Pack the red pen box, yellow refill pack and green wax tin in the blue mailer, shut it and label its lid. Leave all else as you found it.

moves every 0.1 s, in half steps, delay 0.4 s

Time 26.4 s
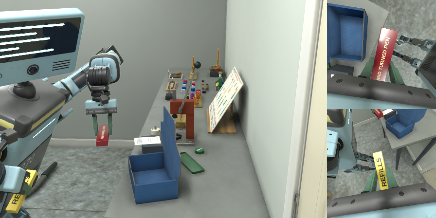C519 R420610420508568573599504486024e339575379 L445626537502599483401500489039e441569623

R561536566522490478500 L569538489500494498500e520516482
R563534564522490480500 L569538489500494498500e522518478
R565532564518490484500 L569538489e522522480
R563528564511488487500 L567536491500496500500e522520476
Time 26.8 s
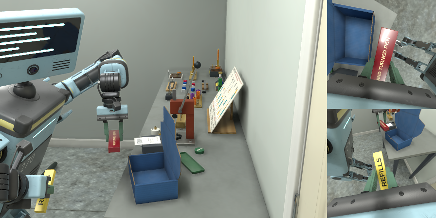C519 R431618432514553584599489491024e349587373 L457632535502599483401500486039e446574619

R557524571503488492500 L563532492500494500500
R554520579498490498500 L555528490
R553516587488490503500 L544524494500496498500
R552516591480490504500 L532518495
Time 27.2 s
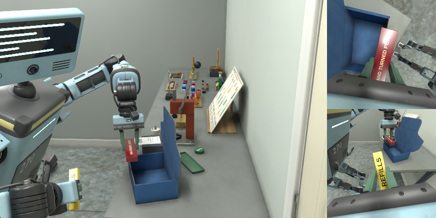C519 R445625446512539591597477497024e369605368 L472640532503599483402500482039e451578614

R548516592475492507500e628530551 L518510498
R543518586473492509500e618508556
R533514567477494506500
R523510546482498504500
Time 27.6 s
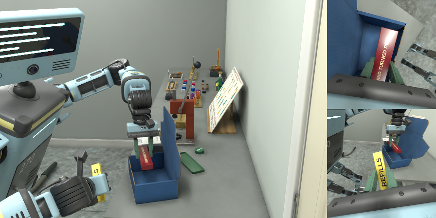C519 R457629464504543590597476507024e394622374 L483646530504599483402500479039e454582610

R510506521
R503502506
R500500500500500500500
hold
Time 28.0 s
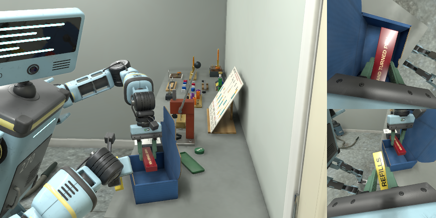C519 R465632480497559581597483516024e415622385 L485647531504599483402500479039e454582610

L500502500
L500518500
L500538500
L500558500
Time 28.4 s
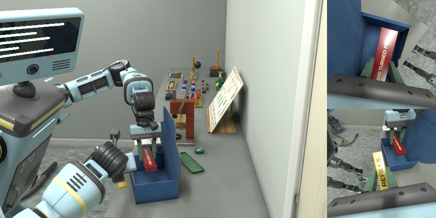C519 R466633482497561580597484516024e416622386 L484647530504599483402500479039e454582610

L500570500
L498568498
L498556498500502500500e507522493
L500542500
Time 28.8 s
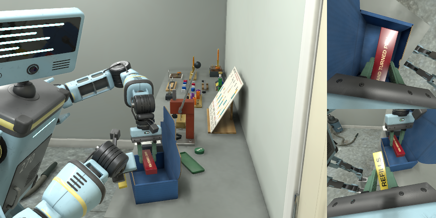C519 R466633482497561580597484516024e416622386 L484652530504599483402500479039e456586609

L500532502
L500526502
L500524500500500500516
L500514500
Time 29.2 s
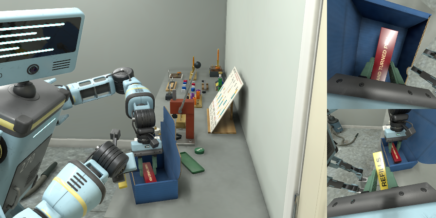C519 R466633482497561580597484516024e416622386 L484666530503599483402500480039e457591608

L500504500
hold
L500496500
L498478504
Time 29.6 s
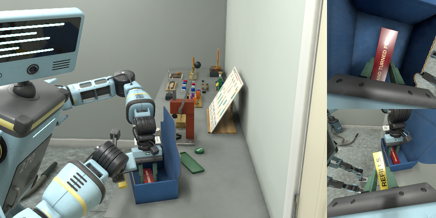C519 R466633482497561580597484516024e416622386 L484672530503599483402500480051e458594608

L497456510500500498500
L492430523502500498500
Re500500498 L486414538e472452537
R505504510496500500500 L481412554504502498500
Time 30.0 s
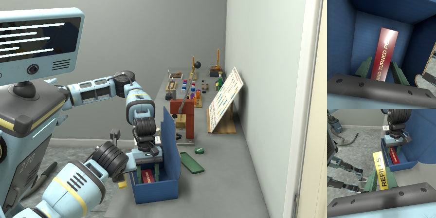C519 R466633482497560580597484516024e416622386 L484670530503599483402500480055e457593608

R510506521492500501500 L477422571506502495500
R515508531488500501500 L478434583506504495500
R518512536484500502500 L479444591508506495500
R521514544482500500500 L480452599508506495500e435490571
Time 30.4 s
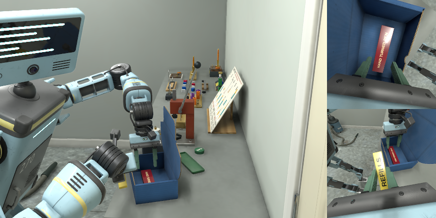C519 R466633483496561579597484516024e417622386 L481653538505599485402502480055e452584617

R523516548480500500500 L484458602508506495516e432496567
R525516552480502502500 L493466605510508497500
R526516554478502502500 L505472606510512497500
R526518554478500500500 L526480602510516499500
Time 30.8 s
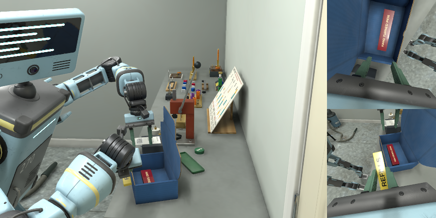C519 R470636490496569572597487518024e426620393 L477640557510599489402508484055e439580632

R526516554478500500500 L546486594512520503500
R526518554478502502500 L566496580513522505500e504500498
R524518554478502502500 L583506564511522505500e524494481
R523518550478500502500 L593514549511524505500e545494465
